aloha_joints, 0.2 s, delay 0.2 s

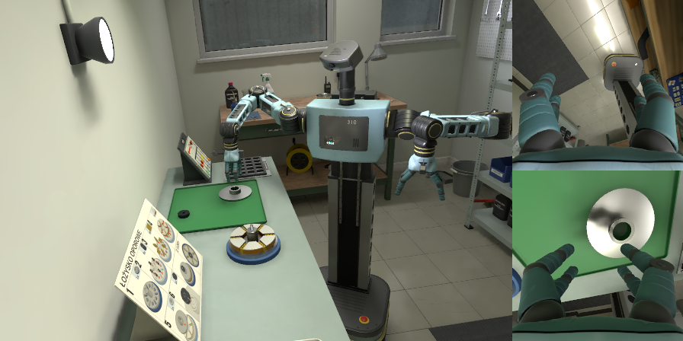R joints 68 133 -81 136 -85 75 -12, 211 -467 124, 0 0 -100, -96 -27 1, 62, tips 19 -40 131, 19 39 131, -19 39 132, -19 -39 131. L joints 138 86 -123 135 -77 98 -41, 330 300 208, 0 0 -100, 0 -100 0, 112, tips 19 66 131, 19 -66 131, -19 -66 131, -19 66 131. Torso joints 728. Base. Camera 1500 289 783, -82 -41 -40, -41 91 -8
[2.408, 1.496, -2.148, 2.348, -1.347, 1.716, -0.720, 1.00, 0.019, 0.066, 0.131, 0.019, -0.066, 0.131, -0.019, -0.066, 0.131, -0.019, 0.066, 0.131, 1.191, 2.325, -1.409, 2.373, -1.477, 1.308, -0.216, 0.56, 0.019, -0.040, 0.131, 0.019, 0.039, 0.131, -0.019, 0.039, 0.132, -0.019, -0.039, 0.131, 0.728, 0.000, 0.000, 0.000]

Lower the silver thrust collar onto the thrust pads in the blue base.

[2.409, 1.496, -2.148, 2.349, -1.347, 1.716, -0.719, 1.00, 0.019, 0.066, 0.131, 0.019, -0.066, 0.131, -0.019, -0.066, 0.131, -0.019, 0.066, 0.131, 1.173, 2.416, -1.622, 2.319, -1.567, 1.144, -0.377, 0.56, 0.019, -0.039, 0.131, 0.019, 0.039, 0.131, -0.019, 0.040, 0.131, -0.019, -0.039, 0.131, 0.728, 0.000, 0.000, 0.000]
